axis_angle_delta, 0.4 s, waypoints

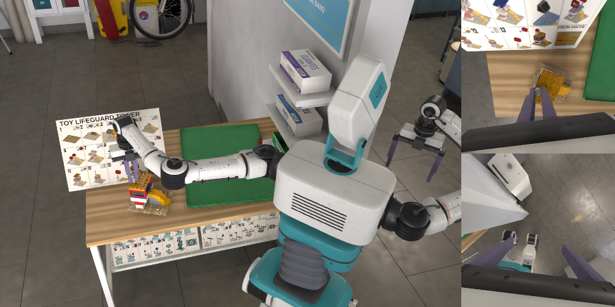R 330 -174 303, 0 0 -100, 0 -100 0, 128. L -109 728 135, 0 0 -100, 82 -58 0, 14. Base. Camera -912 -221 1246, 65 41 -64, 54 -84 2

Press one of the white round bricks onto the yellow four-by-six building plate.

right position: 0.0 0.0 0.0
left position: 0.0 0.0 0.0; rotation: 0.45 0.89 0.00 0.1; gripper: 2.4
base: 0.0 0.0 0.0
